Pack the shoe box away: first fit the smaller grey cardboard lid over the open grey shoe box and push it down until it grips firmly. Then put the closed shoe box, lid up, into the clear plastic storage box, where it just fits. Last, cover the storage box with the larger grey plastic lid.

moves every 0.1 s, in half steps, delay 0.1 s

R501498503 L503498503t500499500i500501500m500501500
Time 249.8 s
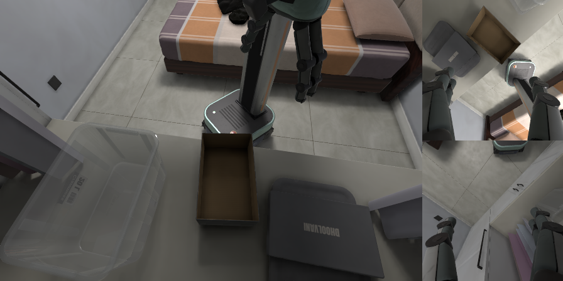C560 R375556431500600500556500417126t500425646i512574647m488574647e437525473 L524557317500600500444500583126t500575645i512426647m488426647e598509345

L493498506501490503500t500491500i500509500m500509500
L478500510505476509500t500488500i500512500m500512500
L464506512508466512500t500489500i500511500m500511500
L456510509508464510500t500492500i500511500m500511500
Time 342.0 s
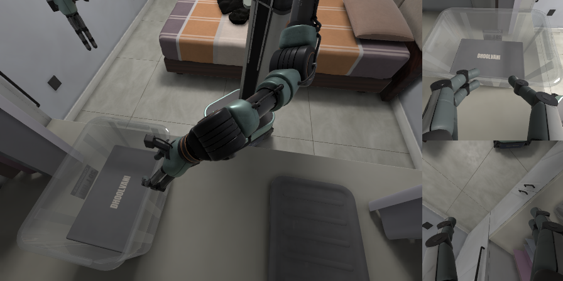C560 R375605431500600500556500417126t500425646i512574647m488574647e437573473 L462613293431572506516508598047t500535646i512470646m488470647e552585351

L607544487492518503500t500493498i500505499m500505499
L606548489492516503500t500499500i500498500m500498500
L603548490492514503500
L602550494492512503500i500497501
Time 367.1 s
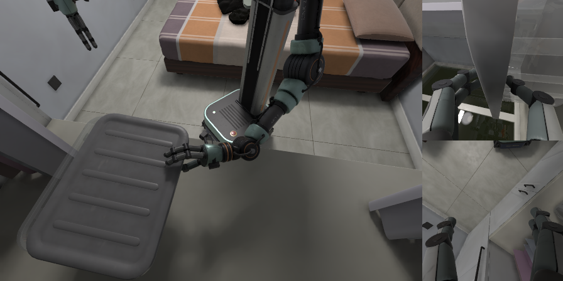C560 R375605431500600500556500417126t500425646i512574647m488574647e437573473 L466624303406481472482598495042t500530646i512471647m488472647e571606375

L525500498502500492500
L540498494
L552498491
L553494489
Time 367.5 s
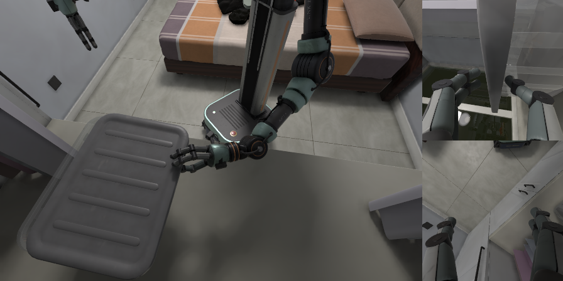C560 R375605431500600500556500417126t500425646i512574647m488574647e437573473 L472624302405486472487599496042t500530646i512471647m488472647e577605374

L551494486
L530486472
L507478457
L489470451
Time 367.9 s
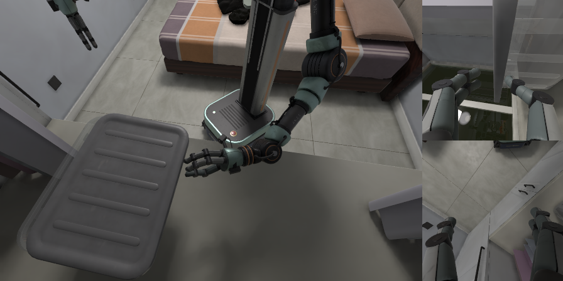C560 R375605431500600500556500417126t500425646i512574647m488574647e437573473 L480623297405486472487599496042t500530646i512471647m488472647e583601371

L488472448
L490470449
L492472455
L495480472
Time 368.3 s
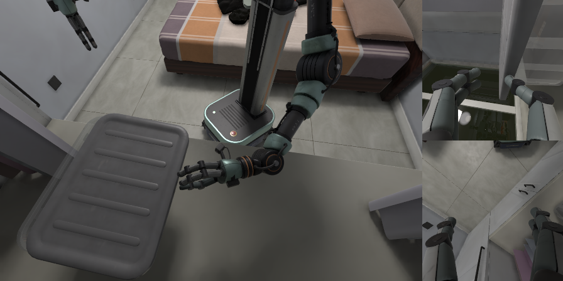C560 R374605431500600500556500417126t500425646i512574647m488574647e437573473 L478617286405486472486599496042t500530646i512471647m488472647e576598365

hold
hold
hold
L489504506
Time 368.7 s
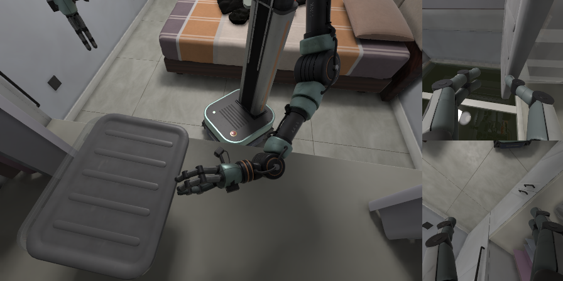C560 R375605431500600500556500417126t500425646i512574647m488574647e437573473 L477616283405486472487599496042t500530646i512471647m488472647e574597363

L474508508
L457506511
L448500513
L445498514
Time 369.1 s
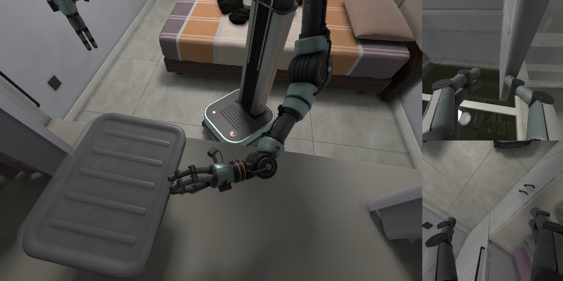C560 R375605431500600500556500417126t500425646i512574647m488574647e437573473 L471618284405486472487599496042t500530646i512471647m488472647e569598364

L449496514
L462496511
L474496508
L479496508
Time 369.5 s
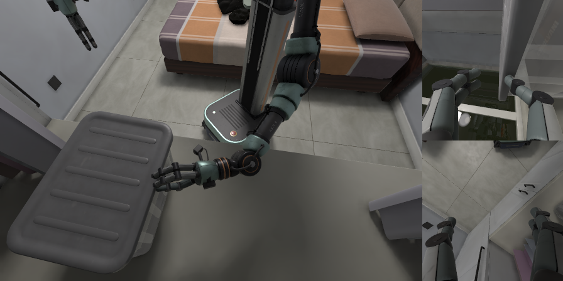C560 R375605431500600500556500417126t500425646i512574647m488574647e437573473 L462618286405486472487599496042t500530646i512471647m488472647e562599365

L484496506
L498496504
L515496500t500501500
L518496499
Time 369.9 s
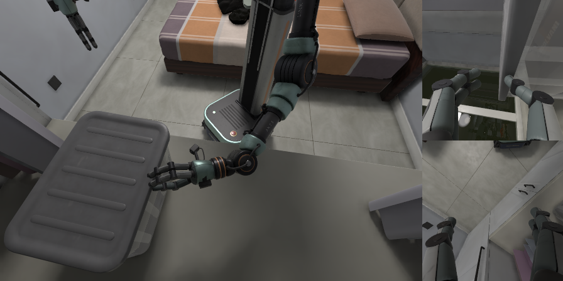C560 R375605431500600500556500417126t500425646i512574647m488574647e437573473 L460618287405486472487599496041t500530646i512471647m488472647e559600365

hold
hold
hold
hold
hold
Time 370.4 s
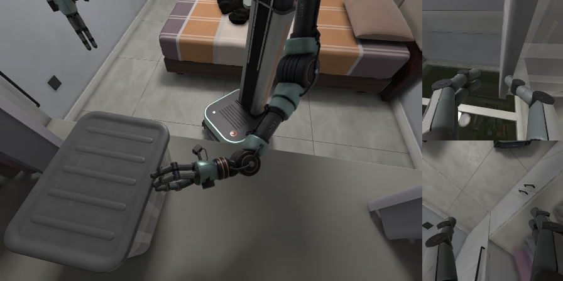C560 R375605431500600500556500417126t500425646i512574647m488574647e437573473 L462618286405486472487599496042t500530645i512471647m488472647e561599365

hold
L504496502
hold
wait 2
L501462489501504494500
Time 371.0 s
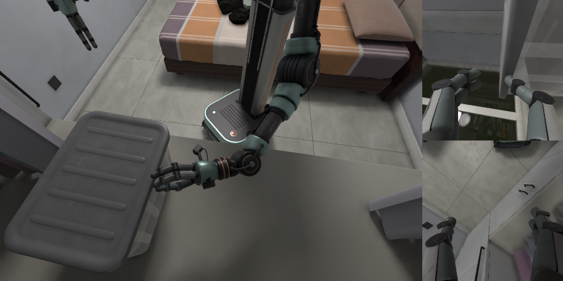C560 R375605431500600500556500417126t500425646i512574647m488574647e437573473 L462617286405486472487599496042t500530645i512471647m488472647e561599364

L495428478499508488500
L470422480500506487500
L441442490502502486500
L419456500503498488500
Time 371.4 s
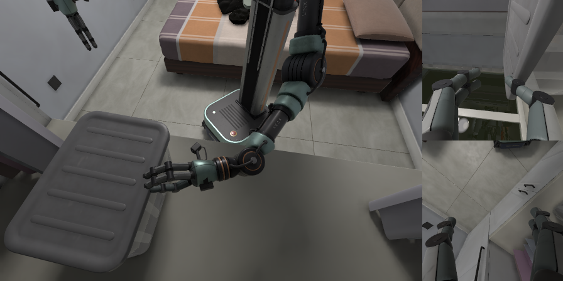C560 R375605431500600500556500417126t500425646i512574647m488574647e437573473 L460607282403492475493600496042t500530645i512471647m488472647e563596360

L410464505502496490500
L405472509502494490500
L409476511503492488500
L409480516505490489500
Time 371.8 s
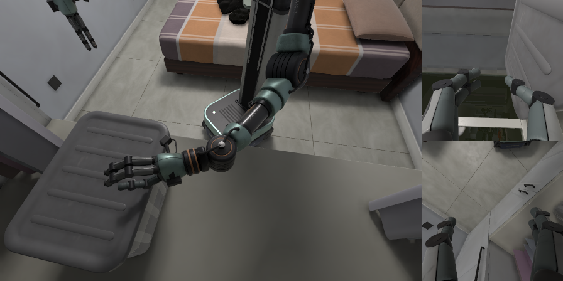C560 R374605431500600500556500417126t500425646i512574647m488574647e437573473 L442601283404500473501600498042t500530645i512471647m488472647e549594360

L413486517505490489500
L414492520505488489500
L418496522505488489500
L417496528504486491500
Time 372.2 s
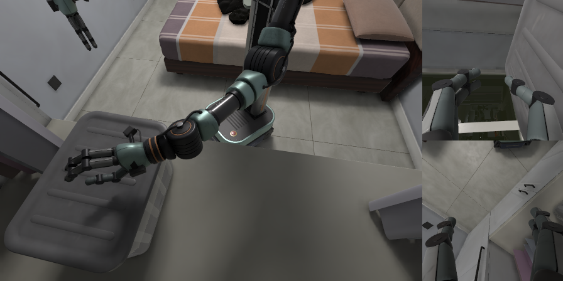C560 R375605431500600500556500417126t500425646i512574647m488574647e437573473 L423598285406508466508600502042t500530645i512471647m488472647e534591363

L423500529503486493500
L451516521502490496500
L484534510
L503536503
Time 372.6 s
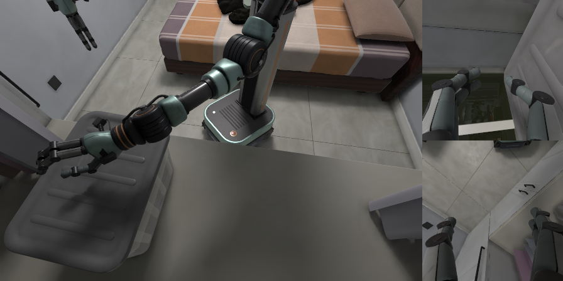C560 R374605431500600500556500417126t500425646i512574647m488574647e437573473 L408599290410514459512599506042t500530645i512471647m488471647e520586367

L506522501
L505514502
L503510503
R501498503 L502512505
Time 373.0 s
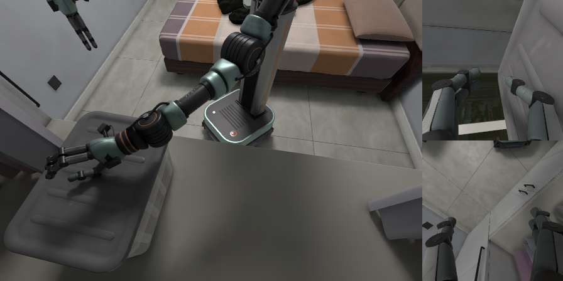C560 R375605431500600500556500417126t500425646i512574647m488574647e437573473 L408606290410514459512599506042t500530645i512471647m488471647e519585368

L503516503
L505520504
L505518504
L506514505
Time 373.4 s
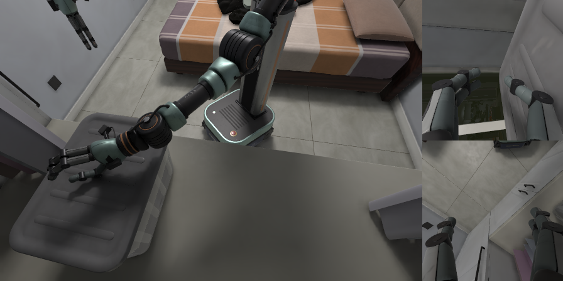C560 R375605431500600500556500417126t500425646i512574647m488574647e437573473 L408608290410514459513599506040t500529645i512471647m488471647e518583367

hold
Lt500503500
L506510505
Lt500504500
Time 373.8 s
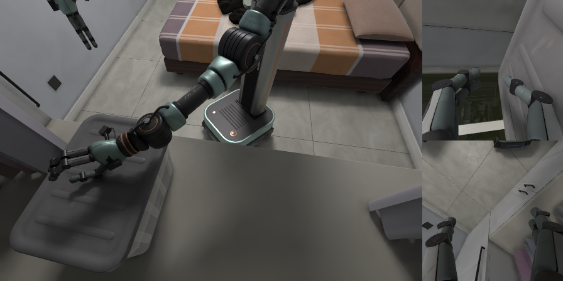C560 R375605432500600500556500417126t500425646i512574647m488574647e437573473 L407608290410515459514599506040t500528645i512471647m488471647e517582367

hold
Lt500505500
L508512506
L508514506t500505500
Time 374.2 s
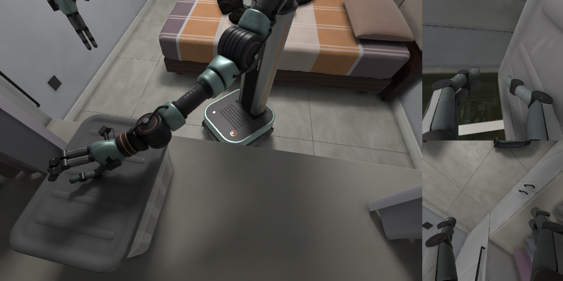C560 R375605432500600500556500417126t500425646i512574647m488574647e437573473 L407608290410515459514599506040t500528645i512471647m488471647e517582366

Lt500505500
Lt500506500
hold
Lt500506500
L510512507t500509500i500497500m500496500
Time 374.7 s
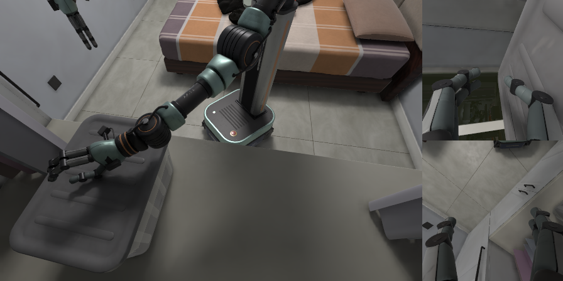C560 R375604432500600500556500417126t500425646i512574647m488574647e437573473 L407608290410516458514599507041t500529645i512471647m488471647e516581366

L509492509t500519499i500489499m500488499
L509470509t500530498i500481500m500480500
L511450509t500534496i500479500m500479500
L517436510t500523497
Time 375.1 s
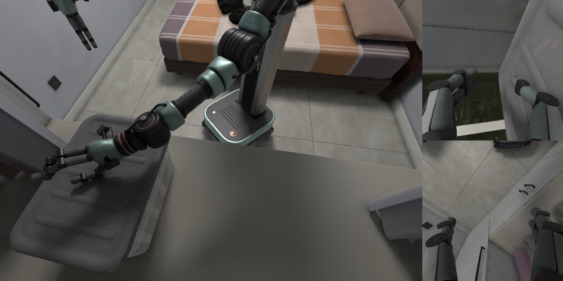C560 R374605431500600500556500417126t500425646i512574647m488574647e437573473 L407607290410516459515599507065t500545645i512462647m488462647e518583367

L535436520t500502500
L553442529t500491502
L567450535
L572452535498502504500
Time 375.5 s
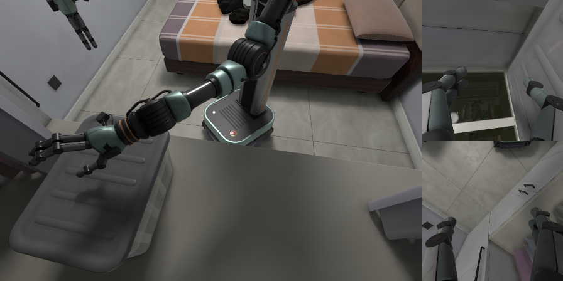C560 R375605431500600500556500417126t500425646i512574647m488574647e437573473 L413596292410515458513599506095t500560644i512447647m488447647e526592369

L579462538498506505500t500498501
L585468541497508507500
L590478543498512508500
L594484545498514510500
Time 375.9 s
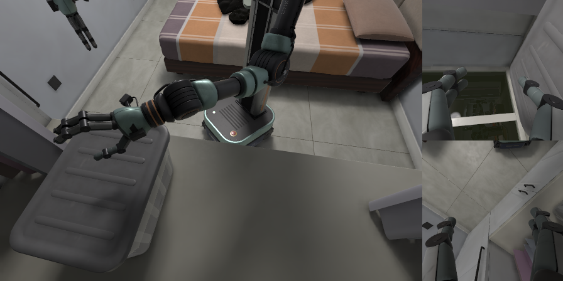C560 R374605431500600500556500417126t500425646i512574647m488574647e437573473 L429588300409512461511599504090t500555645i512447647m488447647e544601370

L596488546495516511500
L594488545495516511500
L590488543497514512500
L586488542498514510500
